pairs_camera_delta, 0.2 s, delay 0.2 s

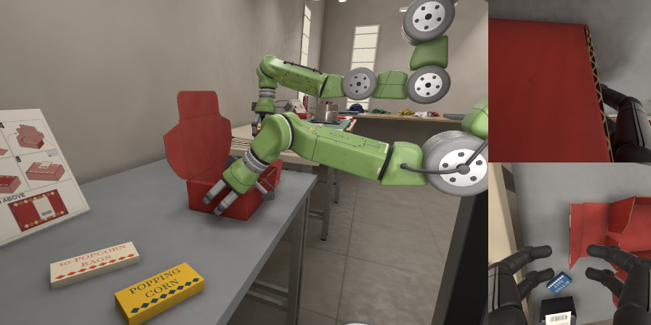R 70 -80 984, -8 99 9, -33 6 -94, 44, tips 18 -30 131, 18 30 130, -18 30 130, -18 -30 131. L -74 107 682, -61 68 40, -34 23 -91, 13, tips 18 15 130, 18 -14 129, -18 -11 129, -18 15 129. Base. Camera 300, 2 -97 -25

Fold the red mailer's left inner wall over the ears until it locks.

R: position x=-1 y=+1 z=+0 rotation rx=+0.0 ry=+0.0 rz=-0.1 grip=-1 thumb thumb_x=+0 thumb_y=-1 thumb_z=+0 index index_x=+0 index_y=+0 index_z=+0 middle middle_x=+0 middle_y=+0 middle_z=+0 ring ring_x=+0 ring_y=+0 ring_z=+0 | L: position x=+1 y=+18 z=+4 rotation rx=+0.4 ry=+0.0 rz=+0.3 grip=-9 thumb thumb_x=+0 thumb_y=-5 thumb_z=-1 index index_x=+0 index_y=+4 index_z=-1 middle middle_x=+0 middle_y=+3 middle_z=-2 ring ring_x=+0 ring_y=-5 ring_z=-2 | base forward=+0 left=+0 turn_left=+0.0
